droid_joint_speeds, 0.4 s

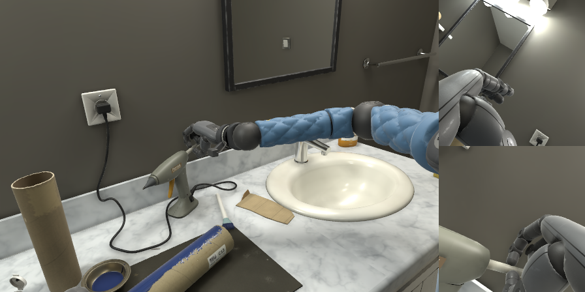R joints 47 80 -47 98 5 -50 89, 602 -609 169, 56 -31 -77, 61 -48 64, 0, tips 17 34 108, 25 54 109, 6 45 65, -13 42 58. L joints 40 25 -7 127 67 -47 62, 489 102 402, 8 -100 -3, -90 -6 -43, 96, tips 17 13 122, 29 -106 124, 6 -107 125, -18 -107 121. Torso joints 344. Camera 325 196 515, 22 -90 -37, -98 -21 -5

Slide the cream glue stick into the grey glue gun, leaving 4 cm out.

[0.10, -0.05, 0.00, -0.04, 0.24, -0.06, -0.26, 1.00, 0.000, 0.000, 0.000, 0.000, 0.000, 0.000, 0.000, 0.000, 0.000, 0.000, 0.000, 0.000, 0.00, 0.00, 0.00, 0.00, 0.00, 0.00, 0.00, 0.00, 0.000, 0.000, 0.000, 0.000, 0.000, 0.000, 0.000, 0.000, 0.000, 0.000, 0.000, 0.000, 0.000]
